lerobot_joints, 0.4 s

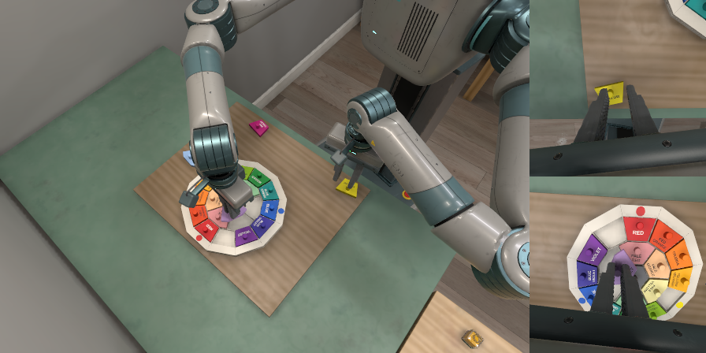R joints 86 4 -86 68 -96 91 58, 682 50 87, 0 0 -100, 11 -99 0, 10. L joints 76 39 -82 139 82 -98 118, 405 150 72, 1 -1 -100, 34 -94 1, 29. Torso joints 655. Base. Camera 796 368 808, -28 -41 -87, -80 61 -3
{"right_j1.pos": 85.7, "right_j2.pos": 4.3, "right_j3.pos": -86.0, "right_j4.pos": 68.3, "right_j5.pos": -95.6, "right_j6.pos": 91.5, "right_j7.pos": 57.6, "right_grip.pos": 8, "left_j1.pos": 76.3, "left_j2.pos": 39.2, "left_j3.pos": -81.6, "left_j4.pos": 138.7, "left_j5.pos": 81.8, "left_j6.pos": -97.5, "left_j7.pos": 117.9, "left_grip.pos": 23, "t1.pos": 655.0, "forward.pos": 0.0, "left.pos": 0.0, "turn_left.pos": 0.0}

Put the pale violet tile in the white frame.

{"right_j1.pos": 83.9, "right_j2.pos": 2.9, "right_j3.pos": -86.8, "right_j4.pos": 68.2, "right_j5.pos": -97.1, "right_j6.pos": 90.1, "right_j7.pos": 66.9, "right_grip.pos": 0, "left_j1.pos": 74.7, "left_j2.pos": 40.9, "left_j3.pos": -82.8, "left_j4.pos": 141.0, "left_j5.pos": 80.3, "left_j6.pos": -97.2, "left_j7.pos": 114.6, "left_grip.pos": 23, "t1.pos": 655.0, "forward.pos": 0.1, "left.pos": 0.1, "turn_left.pos": 0.0}
